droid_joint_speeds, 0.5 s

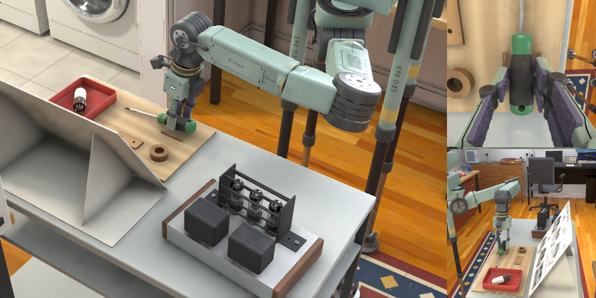R joints -27 101 77 123 74 86 -3, 537 -268 48, -2 -15 -99, -100 9 0, 32. Torso joints 608. Base. Camera 1631 356 1037, -69 -32 -65, -45 89 4

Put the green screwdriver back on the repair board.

[0.00, -0.01, 0.06, 0.02, 0.05, -0.02, -0.01, 0.75, 0.000, 0.000, 0.000, 0.000]
